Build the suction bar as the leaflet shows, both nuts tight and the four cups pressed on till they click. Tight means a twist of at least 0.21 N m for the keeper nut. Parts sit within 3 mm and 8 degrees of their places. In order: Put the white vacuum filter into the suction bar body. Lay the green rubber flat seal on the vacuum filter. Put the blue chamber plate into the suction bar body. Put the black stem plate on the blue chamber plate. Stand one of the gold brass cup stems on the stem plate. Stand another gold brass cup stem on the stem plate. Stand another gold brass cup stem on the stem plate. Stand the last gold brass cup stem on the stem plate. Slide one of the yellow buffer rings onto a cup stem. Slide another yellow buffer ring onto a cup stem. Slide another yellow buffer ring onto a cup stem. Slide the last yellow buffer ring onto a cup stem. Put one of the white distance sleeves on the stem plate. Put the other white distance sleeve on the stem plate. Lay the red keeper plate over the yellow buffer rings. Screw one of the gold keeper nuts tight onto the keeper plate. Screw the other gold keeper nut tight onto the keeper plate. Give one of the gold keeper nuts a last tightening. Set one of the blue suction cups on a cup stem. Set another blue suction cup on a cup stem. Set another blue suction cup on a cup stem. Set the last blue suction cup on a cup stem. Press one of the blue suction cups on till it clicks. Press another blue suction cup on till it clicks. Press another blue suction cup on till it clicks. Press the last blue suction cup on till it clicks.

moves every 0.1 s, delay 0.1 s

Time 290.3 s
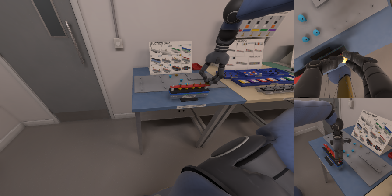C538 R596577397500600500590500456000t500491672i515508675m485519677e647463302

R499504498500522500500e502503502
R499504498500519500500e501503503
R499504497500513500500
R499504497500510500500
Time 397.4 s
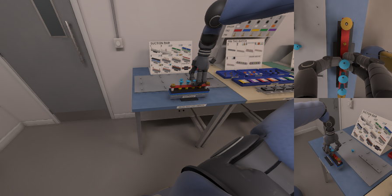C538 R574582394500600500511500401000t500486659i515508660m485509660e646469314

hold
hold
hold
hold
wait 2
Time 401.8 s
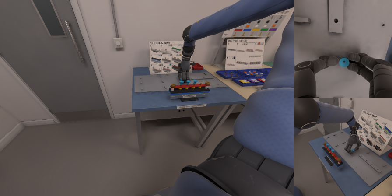C539 R570604443500600500511500401021t500477659i515520660m485521660e621475352

Rt500503500i500495500m500495500
Rt500504500i500495500m500495500
Rt500504500i500495500m500495500
Rt500504500i500495500m500495500
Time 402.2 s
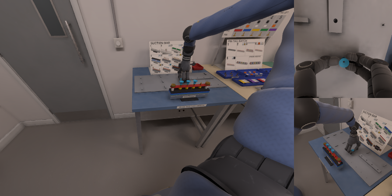C539 R570604443500600500511500401012t500481659i515515660m485516660e621475352

Rt500504500i500495500m500495500
Rt500504500i500495500m500495500
Rt500505500i500495500m500495500
Rt500500499i500499499m500499499
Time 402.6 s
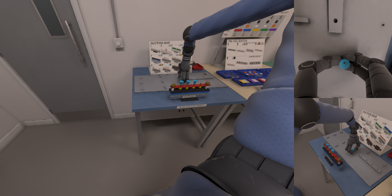C539 R570604443500600500511500401002t500485659i515510661m485510661e621475352

Rt500500499i500500499m500499499
hold
Rt500502499i500499500m500498499
hold
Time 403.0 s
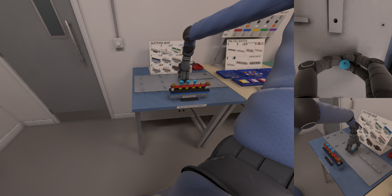C539 R570604443500600500511500401001t500485659i515509660m485510660e621475352

hold
R500494499
R500490498
R500484494
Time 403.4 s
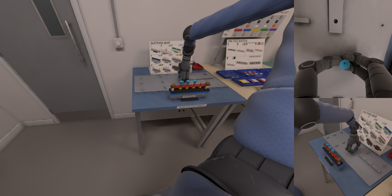C539 R570603443500600500511500401000t500486659i515508660m485509660e621475352

R502480489
R505476481
R507475472
R509472465
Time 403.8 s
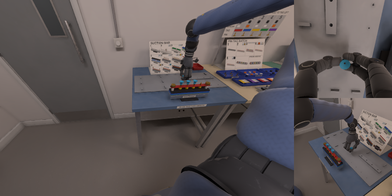C539 R572595438500600501511501401000t500486658i515508660m485509660e624472346

R511471461
R511470460
R510470460
R511470459
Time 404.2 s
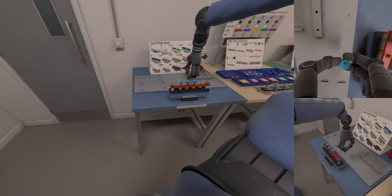C538 R577583422500600502511502401000t500486658i515508660m485509660e633468331

R511472459
R511479458
R511489459e512494467
R509501466e504489472
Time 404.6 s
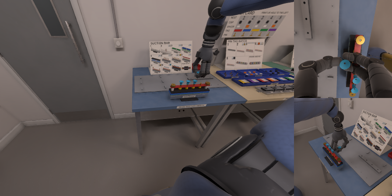C538 R583573403500600502511502401000t500486658i515508660m485509660e643464311

R506508474e503494483
R504511484e506503494
R502510492
hold
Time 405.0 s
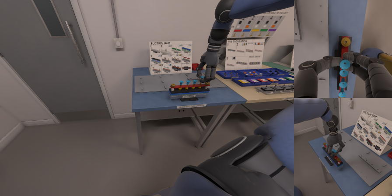C538 R585577396500600501511501401000t500486658i515508660m485509660e645463306

R499500498499500500500
R499498498
hold
hold
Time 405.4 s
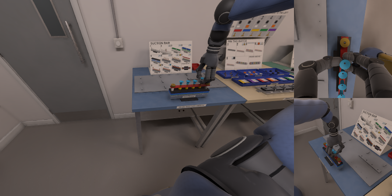C538 R585578395500600500511500401000t500486658i515508660m485509660e645463306

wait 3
R500499499
R500502499498500500500
R500503500
R499503500499500499500
R499502499
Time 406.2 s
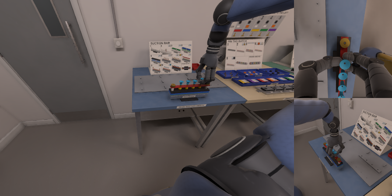C538 R585579396500600498511498401000t500486658i515508660m485509660e644463308

R499502498
R500501498
R500501498
R500501499
